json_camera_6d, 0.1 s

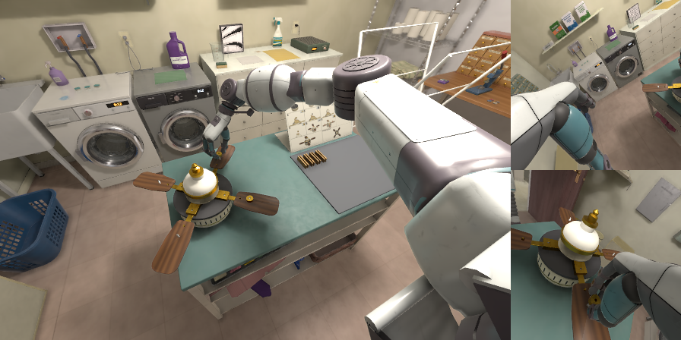R -157 -77 832, -1 69 73, -77 46 -45, 17, tips 21 38 153, 33 76 155, 9 75 155. L -592 46 133, 0 69 72, 42 65 -63, 119, tips 21 14 152, 30 -130 154, 6 -130 154. Base. Head -25 46. Camera 686, 0 -69 -72
{"right": {"position": [-0.157, -0.077, 0.832], "rotation": [0.641, 0.562, -0.522, -0.767, 0.459, -0.447], "gripper": 0.017, "thumb": [0.021, 0.038, 0.153], "index": [0.033, 0.076, 0.155], "middle": [0.009, 0.075, 0.155]}, "left": {"position": [-0.592, 0.046, 0.133], "rotation": [0.906, -0.304, 0.294, 0.423, 0.655, -0.626], "gripper": 0.119, "thumb": [0.021, 0.014, 0.152], "index": [0.030, -0.130, 0.154], "middle": [0.006, -0.130, 0.154]}, "base": [0.000, 0.000, 0.000], "head": [-0.437, 0.804]}

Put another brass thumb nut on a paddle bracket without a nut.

{"right": {"position": [-0.157, -0.073, 0.835], "rotation": [0.641, 0.564, -0.520, -0.767, 0.452, -0.455], "gripper": 0.002, "thumb": [0.021, 0.047, 0.151], "index": [0.033, 0.073, 0.154], "middle": [0.009, 0.070, 0.153]}, "left": {"position": [-0.592, 0.046, 0.133], "rotation": [0.906, -0.304, 0.294, 0.423, 0.655, -0.627], "gripper": 0.119, "thumb": [0.021, 0.014, 0.152], "index": [0.030, -0.130, 0.154], "middle": [0.006, -0.130, 0.154]}, "base": [0.000, 0.000, 0.000], "head": [-0.436, 0.804]}
